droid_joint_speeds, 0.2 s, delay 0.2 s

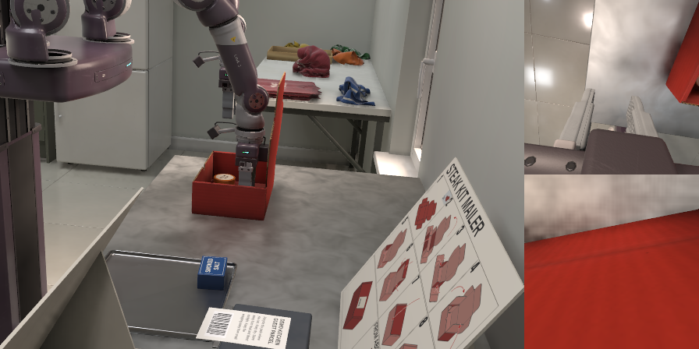R joints -25 61 27 68 0 24 25, 461 2 21, 0 0 -100, -1 -100 0, 66. L joints 8 15 48 98 -1 18 -7, 376 237 151, 0 1 -100, 0 -100 -1, 40. Torso joints 806. Base. Camera 611 -1359 526, -8 94 -32, 99 11 6

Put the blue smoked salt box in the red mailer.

[-0.01, -0.44, 0.05, 0.31, 0.00, 0.08, 0.01, 0.30, 0.00, -0.01, 0.00, 0.01, 0.00, -0.01, 0.00, 0.57, 0.001, 0.000, 0.000, 0.00]
